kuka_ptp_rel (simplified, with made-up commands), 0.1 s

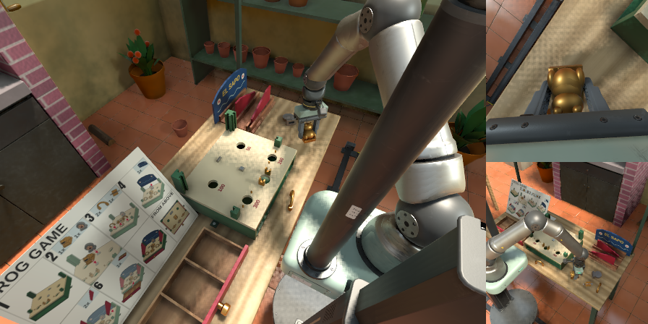R joints -43 47 -4 99 3 44 -6, 423 318 58, -13 -12 -98, -69 73 0, 48. Torso joints 541. Base. Camera -309 207 752, 55 30 -78, 47 -88 -1

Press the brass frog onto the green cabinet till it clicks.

PTP_REL {A1 -1.52, A2 -3.26, A3 -1.74, A4 0.70, A5 2.34, A6 2.60, A7 4.71}
GRIP(37.6)
